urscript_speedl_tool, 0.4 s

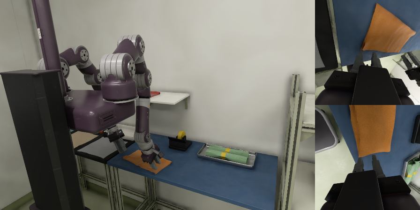R -46 609 986, 24 91 34, 51 -41 75, 28. L -256 605 1165, 38 88 -29, 76 -47 -45, 27. Base. Camera 1480, -2 27 96, 100 6 0

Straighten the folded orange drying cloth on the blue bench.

speedl(in_tool([-0.009, 0.059, -0.029, 0.28, 0.16, -0.59]), a=5) # right
rq_move(178) # right
speedl(in_tool([-0.010, 0.013, -0.034, 0.00, -0.01, -0.01]), a=5) # left
rq_move(174) # left
set_base([0.000, 0.000, 0.000])
